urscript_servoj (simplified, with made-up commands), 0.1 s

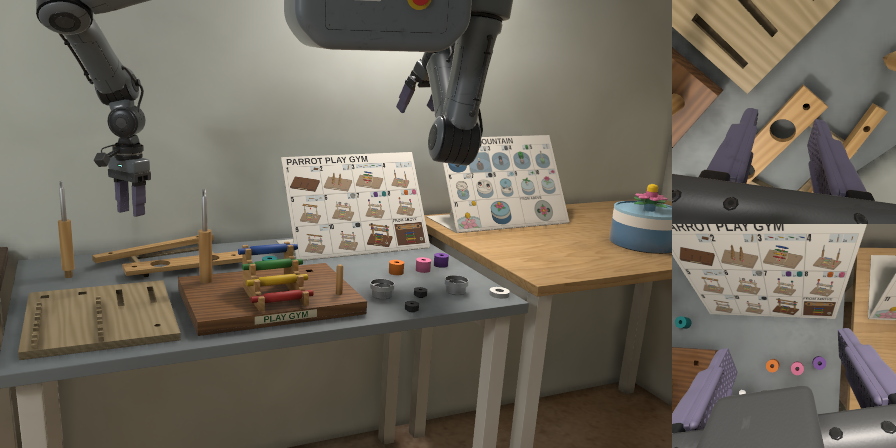R joints -6 -8 6 139 22 -107 -48, 408 -257 435, 47 17 -87, 34 -94 0, 94. L joints 49 72 -88 92 -53 -13 57, 351 472 195, -1 1 -100, 75 66 0, 46. Torso joints 739. Base. Camera -1261 386 615, 93 -24 -28, -24 -97 3
right: servoj([-0.1027, -0.1432, 0.1054, 2.4319, 0.3837, -1.8685, -0.8434])
right: rq_move(0)
left: servoj([0.8566, 1.2518, -1.5376, 1.6126, -0.9310, -0.2354, 1.0018])
left: rq_move(129)
set_torso([0.739])
set_base([0.000, 0.000, 0.0000])

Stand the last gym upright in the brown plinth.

right: servoj([-0.1026, -0.1427, 0.1050, 2.4317, 0.3833, -1.8682, -0.8425])
left: servoj([0.8274, 1.2747, -1.5204, 1.4797, -0.8954, -0.1450, 0.9894])
